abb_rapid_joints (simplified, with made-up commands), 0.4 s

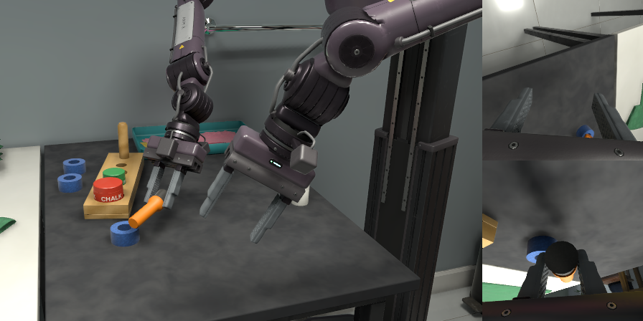R joints 51 48 -97 94 -9 -29 81, 525 -144 64, 57 26 -78, -42 91 0, 31. L joints 78 46 -105 89 -36 -10 1, 589 157 161, 39 -30 -87, 70 -52 49, 70. Torso joints 875. Base. Camera 999 654 487, -61 -71 -35, -77 64 2
T_ROB_R: MoveAbsJ [50.7,48.5,-96.9,93.8,-8.9,-28.9,81.4], v10, fine, tool0;
T_ROB_R: g_MoveTo 31.5;
T_ROB_L: MoveAbsJ [78.3,45.6,-105.1,89.3,-36.5,-9.8,1.3], v10, fine, tool0;
T_ROB_L: g_MoveTo 69.6;
Set_torso [875.1];
Set_base [0.0,0.0,0.0];

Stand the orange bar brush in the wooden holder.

T_ROB_R: MoveAbsJ [60.3,52.1,-95.9,92.3,-35.1,-15.0,76.6], v150, fine, tool0;
T_ROB_R: g_MoveTo 27.6;
Set_base [-0.1,0.0,0.0];
